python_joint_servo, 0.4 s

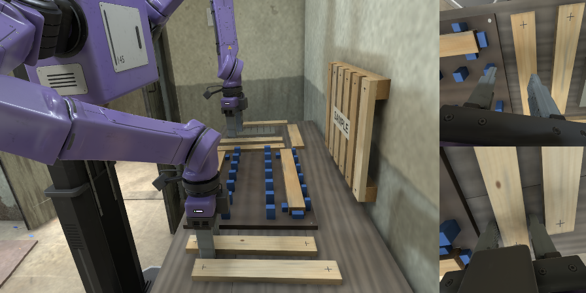R joints 59 71 81 121 -100 -76 79, 348 -271 812, 0 0 -100, 2 -100 0, 49. L joints 133 3 9 129 -62 -11 54, 357 203 886, 1 0 -100, 29 96 0, 49. Torso joints 831. Base. Camera 476 -708 1193, -18 91 -36, 98 16 -10
right.servo_j([1.033, 1.233, 1.414, 2.115, -1.740, -1.321, 1.376])
right.gripper.move(0.049)
left.servo_j([2.315, 0.053, 0.158, 2.244, -1.082, -0.190, 0.948])
left.gripper.move(0.049)
torso.move(0.831)
base.move(0.000, 0.000, 0.000)

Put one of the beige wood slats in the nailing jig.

right.servo_j([1.028, 1.231, 1.411, 2.110, -1.746, -1.313, 1.373])
left.servo_j([2.262, -0.198, 0.021, 2.322, -0.982, 0.153, 1.087])
